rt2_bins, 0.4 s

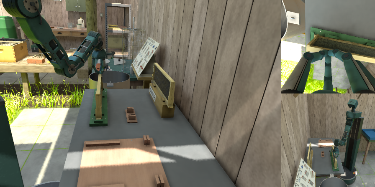R 519 169 172, 1 1 -100, -79 -61 -2, 1, tips 0 -9 152, 7 4 152, -8 5 152. Base. Camera -162 -922 554, 65 66 -38, 73 -68 5

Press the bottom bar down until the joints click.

0 128 128 145 128 128 129 191 128 146 115 107 116 107 149 116 107 128 128 128
